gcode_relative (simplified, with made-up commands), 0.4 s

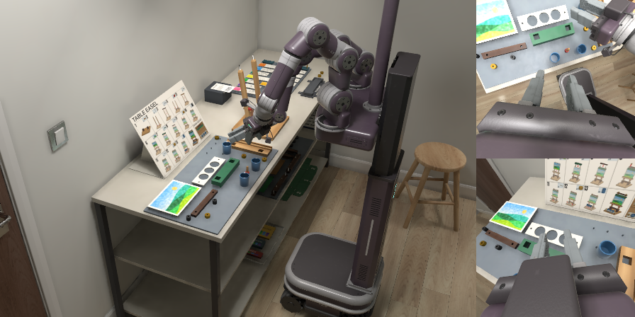R 483 187 966, 76 44 -48, 49 -87 -1, 30. L 324 333 1086, 35 -26 -90, -47 -88 8, 40. Base. Camera -308 1879 2112, 34 -76 -56, -91 -41 0

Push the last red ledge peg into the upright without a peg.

T1 G91 G1 X-35.8 Y14.0 Z-34.7 A-8.3 B10.9 C14.4 S59.5
T2 G91 G1 X-0.1 Y-0.4 Z0.1
